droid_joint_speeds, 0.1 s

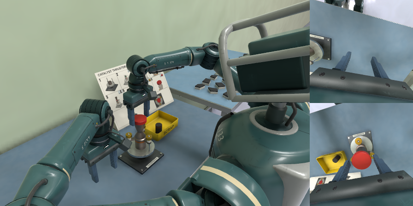R joints 113 12 -98 82 -68 90 -111, 462 -4 202, 1 0 -100, 0 100 0, 69. L joints 116 57 -102 118 -73 92 -120, 385 231 167, 0 0 -100, 0 100 0, 60. Torso joints 357. Base. Camera -29 497 672, 55 -67 -50, -77 -64 0

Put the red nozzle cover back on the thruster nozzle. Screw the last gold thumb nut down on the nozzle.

[0.12, 0.33, 0.08, 0.31, 0.06, 0.11, 0.01, 0.37, 0.00, -0.02, 0.00, 0.00, 0.00, 0.00, 0.01, 0.45, 0.000, 0.000, 0.000, 0.00]
